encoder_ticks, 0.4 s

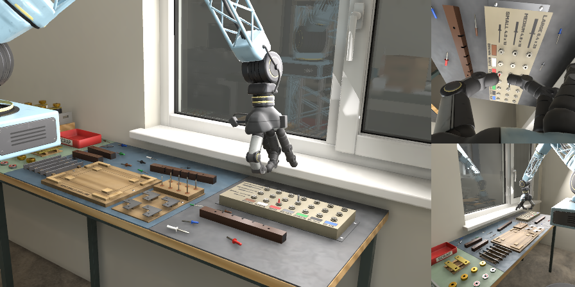R joints 47 45 15 102 -34 39 -9, 580 -434 107, -10 -15 -98, 99 0 -10, 15, tips 0 -20 158, 30 124 157, 0 18 160, -30 119 162. Torso joints 513. Camera -449 -945 509, 80 53 -27, 55 -83 2
2578,2557,2215,3205,1660,2494,1945,15,0,-20,158,30,124,157,0,18,160,-30,119,162,513

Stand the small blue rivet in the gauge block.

2478,2613,2171,3125,1596,2659,1913,15,0,-20,158,30,124,157,0,18,160,-30,124,157,513
